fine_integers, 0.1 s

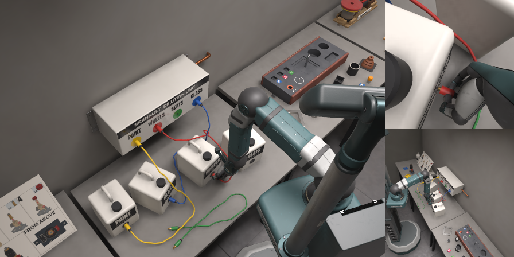R 428 222 40, 3 67 -74, 31 -71 -63, 2, tips 18 35 106, 18 59 108, 7 45 63. Base. Camera -317 564 1469, 58 -18 -79, -30 -95 0
42795,22162,4031,-23834,-3644,-1874,214,1808,3460,10624,1816,5898,10807,651,4451,6282,0,0,0

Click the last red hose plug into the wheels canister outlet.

42646,21947,4214,-23841,-3630,-1903,0,2005,5587,9224,2283,3753,9324,650,4459,6284,19,0,0
